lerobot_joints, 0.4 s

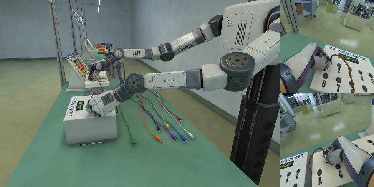R joints 56 27 -35 46 61 -36 42, 818 -281 175, 37 65 -66, 86 -50 -1, 0, tips 18 37 124, 16 58 125, 7 45 63, -10 43 56, -22 41 51. L joints 61 15 -66 47 38 -27 89, 811 79 128, 35 -66 -66, -87 -49 3, 0, tips 17 -37 124, 16 -58 125, 7 -44 63, -10 -43 56, -22 -41 51. Torso joints 816. Camera 781 760 421, -22 -92 -33, -97 24 0
{"right_j1.pos": 55.7, "right_j2.pos": 26.7, "right_j3.pos": -35.0, "right_j4.pos": 45.5, "right_j5.pos": 60.7, "right_j6.pos": -35.8, "right_j7.pos": 41.7, "right_grip.pos": 0, "right_thumb_x.pos": 17.7, "right_thumb_y.pos": 37.3, "right_thumb_z.pos": 123.8, "right_index_x.pos": 16.4, "right_index_y.pos": 57.8, "right_index_z.pos": 124.8, "right_middle_x.pos": 6.7, "right_middle_y.pos": 44.9, "right_middle_z.pos": 63.0, "right_ring_x.pos": -10.0, "right_ring_y.pos": 42.8, "right_ring_z.pos": 56.1, "right_little_x.pos": -21.8, "right_little_y.pos": 41.5, "right_little_z.pos": 50.9, "left_j1.pos": 61.0, "left_j2.pos": 15.1, "left_j3.pos": -65.7, "left_j4.pos": 46.6, "left_j5.pos": 37.9, "left_j6.pos": -27.3, "left_j7.pos": 89.2, "left_grip.pos": 0, "left_thumb_x.pos": 17.2, "left_thumb_y.pos": -37.5, "left_thumb_z.pos": 123.9, "left_index_x.pos": 16.3, "left_index_y.pos": -58.0, "left_index_z.pos": 124.9, "left_middle_x.pos": 6.9, "left_middle_y.pos": -44.4, "left_middle_z.pos": 62.7, "left_ring_x.pos": -9.9, "left_ring_y.pos": -42.7, "left_ring_z.pos": 56.1, "left_little_x.pos": -21.6, "left_little_y.pos": -41.4, "left_little_z.pos": 51.0, "t1.pos": 816.5}

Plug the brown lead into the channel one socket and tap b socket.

{"right_j1.pos": 55.8, "right_j2.pos": 28.5, "right_j3.pos": -35.7, "right_j4.pos": 48.9, "right_j5.pos": 59.4, "right_j6.pos": -38.6, "right_j7.pos": 45.0, "right_grip.pos": 0, "right_thumb_x.pos": 17.3, "right_thumb_y.pos": 34.9, "right_thumb_z.pos": 123.9, "right_index_x.pos": 15.9, "right_index_y.pos": 59.8, "right_index_z.pos": 124.8, "right_middle_x.pos": 6.5, "right_middle_y.pos": 44.9, "right_middle_z.pos": 63.9, "right_ring_x.pos": -10.1, "right_ring_y.pos": 43.0, "right_ring_z.pos": 55.8, "right_little_x.pos": -21.6, "right_little_y.pos": 41.5, "right_little_z.pos": 51.3, "left_j1.pos": 62.2, "left_j2.pos": 17.5, "left_j3.pos": -67.7, "left_j4.pos": 50.9, "left_j5.pos": 38.4, "left_j6.pos": -30.4, "left_j7.pos": 91.7, "left_grip.pos": 0, "left_thumb_x.pos": 17.2, "left_thumb_y.pos": -35.1, "left_thumb_z.pos": 123.9, "left_index_x.pos": 16.3, "left_index_y.pos": -60.1, "left_index_z.pos": 124.9, "left_middle_x.pos": 6.9, "left_middle_y.pos": -44.5, "left_middle_z.pos": 62.7, "left_ring_x.pos": -9.9, "left_ring_y.pos": -42.8, "left_ring_z.pos": 55.7, "left_little_x.pos": -21.4, "left_little_y.pos": -41.4, "left_little_z.pos": 51.6, "t1.pos": 815.1}
